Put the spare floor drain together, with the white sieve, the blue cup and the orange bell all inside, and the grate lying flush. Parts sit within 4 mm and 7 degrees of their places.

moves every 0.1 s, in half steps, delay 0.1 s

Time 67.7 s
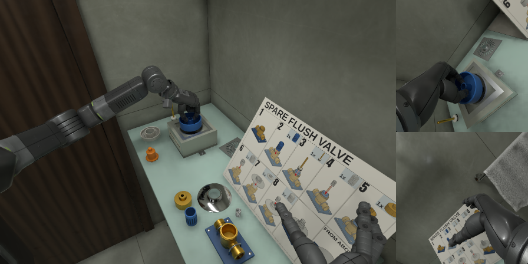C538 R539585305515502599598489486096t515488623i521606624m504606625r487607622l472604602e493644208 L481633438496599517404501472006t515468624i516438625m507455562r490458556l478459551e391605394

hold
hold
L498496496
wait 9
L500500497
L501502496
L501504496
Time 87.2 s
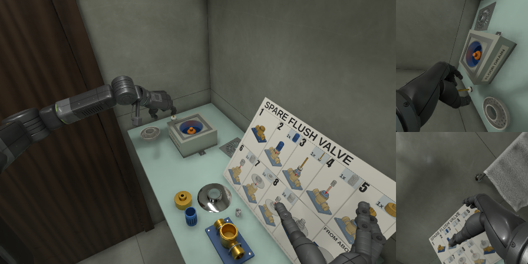C538 R539585305515502599598489486096t515488623i521606624m504606625r487607622l472604602e493644208 L450633446487586549404502473033t515486624i515420625m507456575r490460566l479461559e359599392

L415538522500484503500
L436540516500488503500
L460538510500492503500
L482534506500494503500
L494528500e500500500
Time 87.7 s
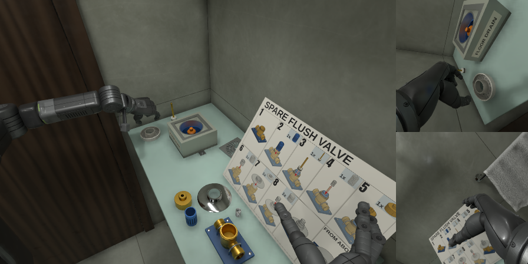C538 R539585305515502599598489486096t515488623i521606624m504606625r487607622l472604602e493644208 L435642450481586548407500464033t515486624i515420625m507456575r490460566l479461559e350594389

L501516498
L501504498
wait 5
L503498497
hold
hold
hold
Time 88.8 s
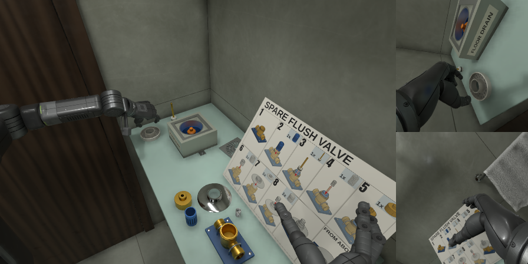C538 R539585305515502599598489486096t515488623i521606624m504606625r487607622l472604602e493644208 L436645450481586548407500463033t515486624i515420625m507456575r490460566l479461559e351594389

L501514498
L503530497
L503542497
L501538498
L500530500
L501520498
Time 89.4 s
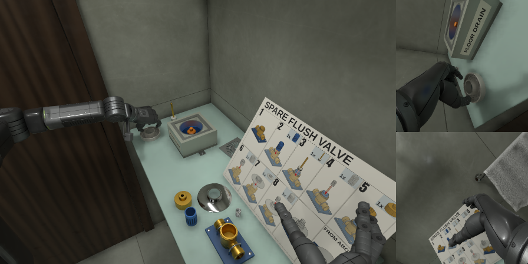C538 R539585305515502599598489486096t515488623i521606624m504606625r487607622l472604602e493644208 L436652450481586548407500463033t515486624i515420625m507456575r490460566l479461559e352597389

L501510498
L501506498
hold
hold
hold
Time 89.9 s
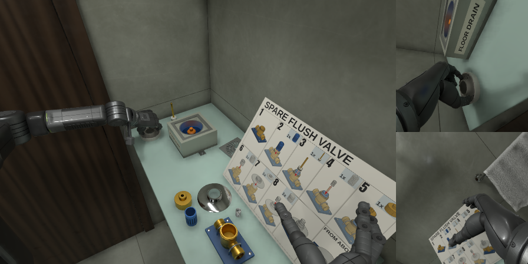C538 R539585305515502599598489486096t515488623i521606624m504606625r487607622l472604602e493644208 L436655450481586548407500463033t515486624i515420625m507456575r490460566l479461559e352598389

Lt500497500i500503500
Lt500495500i500505500
Li500505500
Lt500496500i500505500
Lt500496500i500505500
Lt500496500i500505500
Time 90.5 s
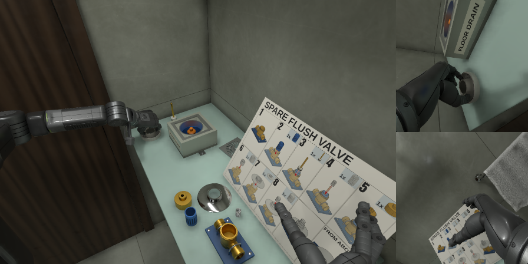C538 R539585305515502599598489486096t515488623i521606624m504606625r487607622l472604602e493644208 L436655450481586548407500463025t515481625i515427626m507456575r490460566l479461559e352598389

Lt500498500i500503500m500500499
Lt501492499i501508499m500500498r500500498l500500499
Lt501487497i501513497m500500497r500500497l501500497
Lt501486497i502514497m500500497
Lt501484497i502516497m500500497r500500497l501499497
Li502515497m500500497r500500497l501500498
Lm500500497l500500498
